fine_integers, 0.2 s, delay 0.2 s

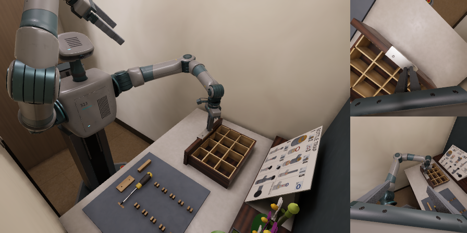R 276 90 677, 18 67 -72, 84 -48 -24, 128. L 609 412 124, 0 0 -100, -72 69 0, 8. Base. Camera 914 -410 849, -45 66 -60, 81 58 3
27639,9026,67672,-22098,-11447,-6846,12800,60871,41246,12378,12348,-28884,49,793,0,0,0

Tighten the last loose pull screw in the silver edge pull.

27628,9038,67677,-22099,-11448,-6847,12800,60866,41253,12337,-2892,-31279,-54,0,0,-2,-2
